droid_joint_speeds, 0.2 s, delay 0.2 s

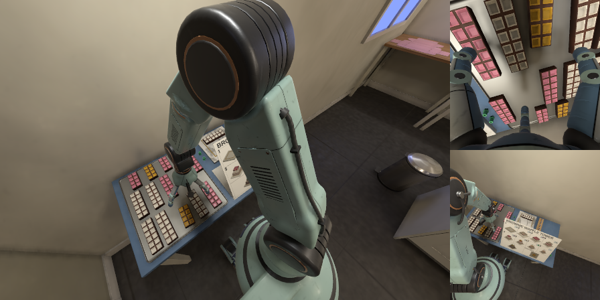R joints -17 19 128 15 25 -43, 334 146 78, -3 14 -99, 69 72 8, 142, tips 0 -89 143, 77 44 143, -77 44 143. Torso joints 279. Base. Camera 32 166 700, 48 -36 -80, -60 -80 0

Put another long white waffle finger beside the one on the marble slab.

[-0.15, 0.11, 0.20, 0.55, -0.36, -0.03, 0.00, 0.000, 0.000, 0.000, 0.000, 0.000, 0.000, 0.000, 0.000, 0.000, 0.000, 0.000, 0.000, 0.00]
